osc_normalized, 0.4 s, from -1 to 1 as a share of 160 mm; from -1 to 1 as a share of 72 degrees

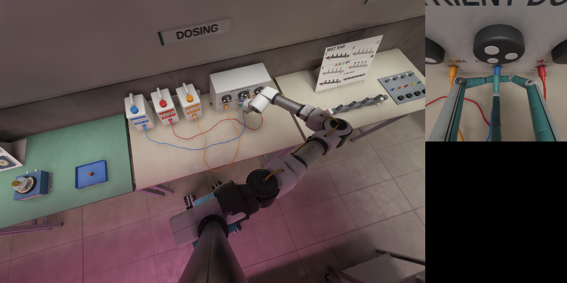R 553 -469 61, 53 -7 -84, -53 -80 -27, 8, tips 0 -6 199, 7 8 199, 12 -7 186. Base. Camera 27 -30 1079, 33 -14 -93, -39 -92 0

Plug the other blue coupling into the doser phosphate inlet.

[-0.061, 0.004, -0.004, 0.000, 0.000, 0.000, 0.89, 0.000, 0.000, 0.000, 0.002, 0.030, 0.014, 0.000, 0.000, 0.000, 0.005, -0.003, 0.001]
